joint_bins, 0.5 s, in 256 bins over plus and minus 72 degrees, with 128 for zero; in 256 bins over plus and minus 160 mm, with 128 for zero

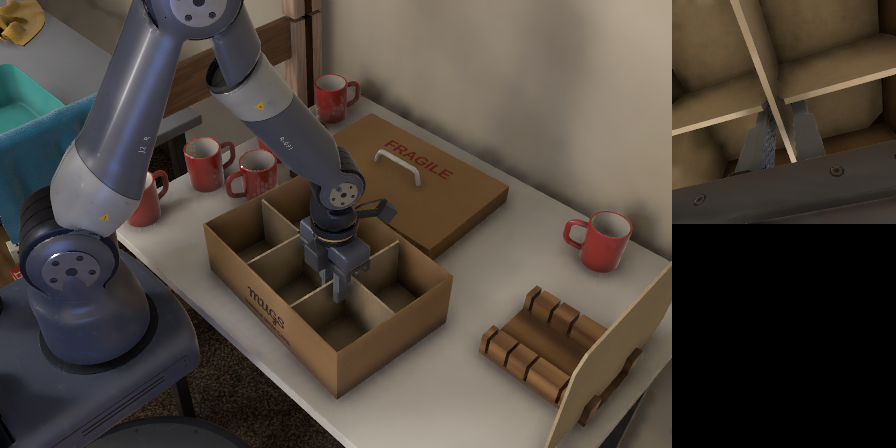R joints 26 37 110 0 33 -21, 376 -153 83, 0 0 -100, -8 -100 0, 18. Torso joints 482. Base. Camera -147 -693 914, 51 53 -68, 72 -70 0

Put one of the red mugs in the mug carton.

127 112 126 128 146 126 135 128 128 128 128
